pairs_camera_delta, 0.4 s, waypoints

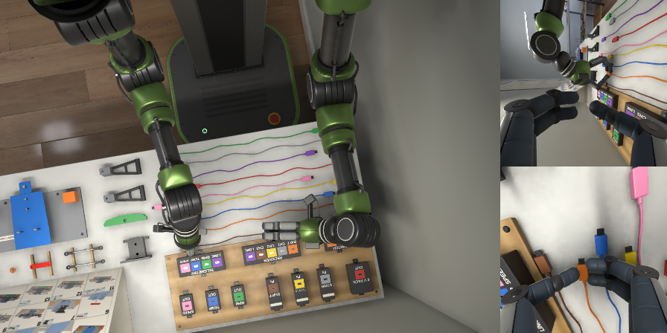R -152 169 1393, 0 8 100, 0 -100 8, 8, tips 0 -14 128, 12 11 130, -12 12 130. L 31 153 1240, -97 4 25, 25 12 96, 14, tips 0 16 129, 12 -15 130, -12 -15 130. Base. Camera 1401, 0 -8 -100

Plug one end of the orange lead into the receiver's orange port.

R: position x=+0 y=-2 z=-6 rotation rx=+0.0 ry=+0.0 rz=-0.4 grip=-8 thumb thumb_x=+0 thumb_y=+4 thumb_z=-1 index index_x=+0 index_y=-4 index_z=-1 middle middle_x=+0 middle_y=-4 middle_z=-1 | L: position x=+0 y=+1 z=+0 rotation rx=+0.0 ry=+0.2 rz=-0.1 grip=+1 thumb thumb_x=+0 thumb_y=+0 thumb_z=+0 index index_x=+0 index_y=-1 index_z=+0 middle middle_x=+0 middle_y=-1 middle_z=+0 | base forward=+0 left=+1 turn_left=+0.0
